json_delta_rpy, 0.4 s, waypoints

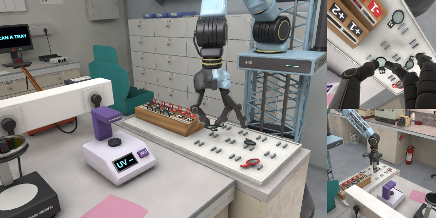R 740 67 89, 0 1 -100, -61 79 1, 14, tips 0 -18 176, 30 99 174, 0 19 178, -30 97 175. Camera 1427 468 430, -70 -62 -35, -65 76 -5

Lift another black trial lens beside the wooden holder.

{"arm": {"position": {"x": 7.9, "y": -87.6, "z": 5.6}, "rotation": {"roll": -0.3, "pitch": 0.0, "yaw": -14.5}, "grip": 0.00, "thumb": {"thumb_x": 0.0, "thumb_y": 4.0, "thumb_z": -1.3}, "index": {"index_x": 0.0, "index_y": -0.8, "index_z": 0.1}, "middle": {"middle_x": 0.0, "middle_y": -5.5, "middle_z": -2.1}, "ring": {"ring_x": 0.0, "ring_y": 1.4, "ring_z": -0.7}}}
